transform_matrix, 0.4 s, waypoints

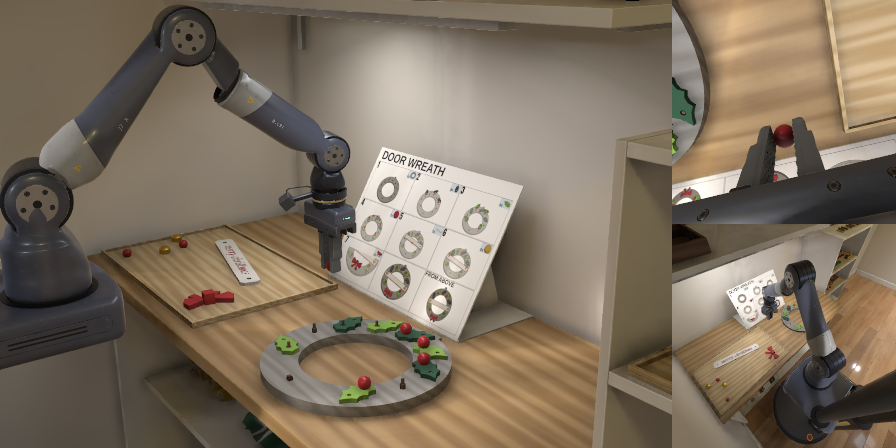R 565 -117 893, 0 0 -100, -4 100 0, 20. Base. Camera -245 -1414 1460, 51 80 -30, 84 -54 -3
matrix: -0.999 -0.038 -0.001 0.565 -0.038 0.999 0.003 -0.117 0.001 0.003 -1.000 0.893; gripper: 0.020
base: 0.000 0.000 0.000

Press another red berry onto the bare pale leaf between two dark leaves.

matrix: -0.999 -0.038 -0.002 0.554 -0.038 0.999 0.001 -0.262 0.002 0.001 -1.000 0.885; gripper: 0.016
